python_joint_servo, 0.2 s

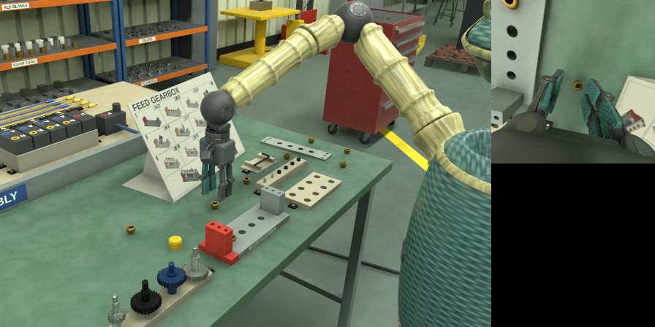R joints 134 30 47 108 -56 -66 -15, 690 -103 892, -1 0 -100, 95 -33 -1, 42. Torso joints 453. Base. Camera 305 977 1527, 25 -87 -44, -95 -29 4
arm.servo_j([2.340, 0.521, 0.818, 1.892, -0.980, -1.144, -0.258])
arm.gripper.move(0.042)
torso.move(0.453)
base.move(0.000, 0.000, 0.000)

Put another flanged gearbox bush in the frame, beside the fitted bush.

arm.servo_j([2.332, 0.527, 0.800, 1.885, -0.996, -1.134, -0.272])
